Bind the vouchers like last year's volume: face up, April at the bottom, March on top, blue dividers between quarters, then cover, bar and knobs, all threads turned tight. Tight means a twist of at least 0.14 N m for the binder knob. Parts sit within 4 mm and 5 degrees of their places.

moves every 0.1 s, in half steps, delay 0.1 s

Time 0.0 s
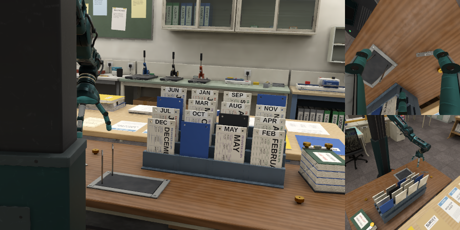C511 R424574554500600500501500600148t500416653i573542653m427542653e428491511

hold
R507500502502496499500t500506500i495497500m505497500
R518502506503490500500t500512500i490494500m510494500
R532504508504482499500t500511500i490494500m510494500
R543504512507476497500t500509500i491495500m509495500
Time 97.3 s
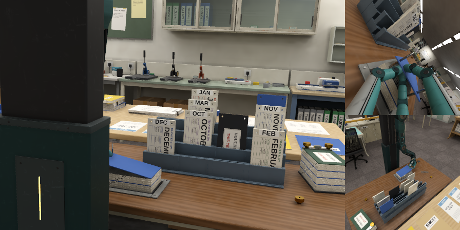C511 R446596540598510518521457412000t500494651i509505653m495503651e437536497

hold
hold
R490502503501500502500t500517489i473485480m523487481
R475500507501500504500t500506495i486492490m510494491
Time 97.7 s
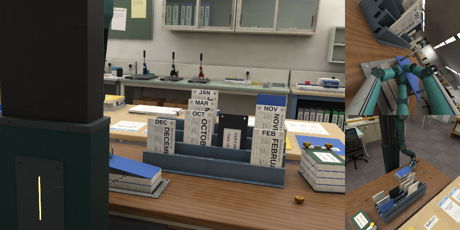C511 R446597540598512518522458412000t500494651i509505653m495503651e437536497

R458488515503502507500t500492500i502501498m494503499
R445470524509504511500t500487502i508504500m488507501
R457448532515510516500i509505500
R486434537523518520500i508505502
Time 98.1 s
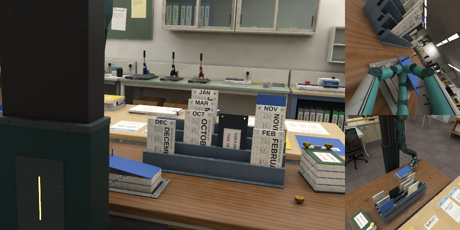C511 R439594543597517517522462410006t500487651i510506651m491505650e434536498

R526428538530526522500i503502500
R554424539534530524500t500499500
R572426535536530522500
R580428533535532521500
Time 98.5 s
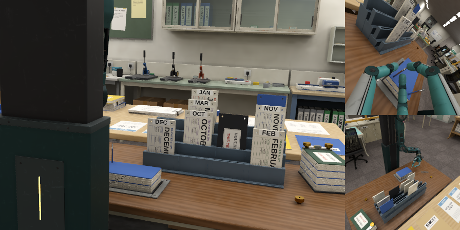C511 R442580551595531505510484402023t500480653i517510652m483510652e440536496

R588432532536532520500
R592434531536532520500
R596438530535532518500
R601440529535534518500
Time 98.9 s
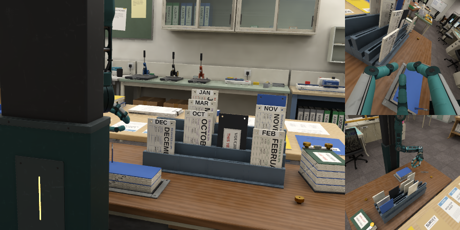C511 R460566557588547492486510401023t500480653i517510652m483510652e445536491

R602442528537534517500
R602444528538532518500
R602446528538532518500
R604448527535532518500
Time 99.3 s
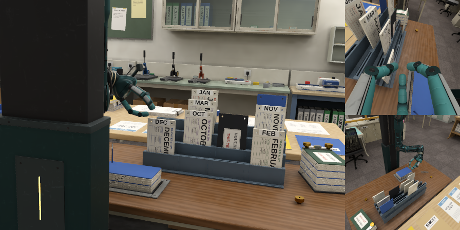C511 R481554563577563486459530414023t500480653i517510652m483510652e443536493

R605454526535534518500
R607460527536534520500
R607468527536534520500
R605478526535532518500
